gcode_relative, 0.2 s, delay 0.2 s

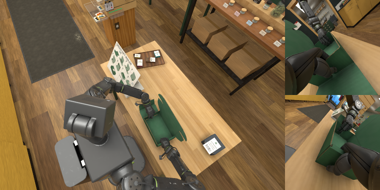R 360 -109 18, -4 8 -100, 25 96 7, 8, tips 12 24 104, 15 43 106, 4 46 106, -11 49 102, -24 61 91. L 389 120 32, -2 -20 -98, 1 98 -20, 0, tips 11 -34 103, 21 -42 106, 5 -44 106, -9 -36 47, -18 -35 42. Base. Camera 132 -170 1219, 23 38 -90, 87 -50 1

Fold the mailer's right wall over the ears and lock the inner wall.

T1 G91 G1 X-0.5 Y0.4 Z-3.1 A0.0 B0.0 C0.0 S0.0
T2 G91 G1 X-0.3 Y-0.1 Z0.2 A0.0 B0.0 C0.0 S0.1
